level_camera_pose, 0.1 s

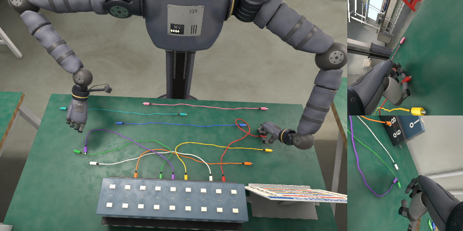R -393 866 433, -42 91 -5, 13 0 -99, 10, tips 17 29 106, 18 64 108, 6 43 74, -10 40 66, -21 39 60. L 424 959 419, -41 91 -7, 17 0 -99, 1, tips 17 -35 106, 20 -57 107, 6 -45 62, -11 -43 55, -22 -42 50. Base. Camera 1760, 2 87 49, 100 -2 0
R402717358458591495513500401010t500500500i500500500m500500500r500500500l500500500 L606740355459591493517500401001t500500500i500500500m500500500r500500500l500500500 B500500500

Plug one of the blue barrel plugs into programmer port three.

Rm500500499l501500499 L606740355459591493517500401000t502492497i500510494m500501501
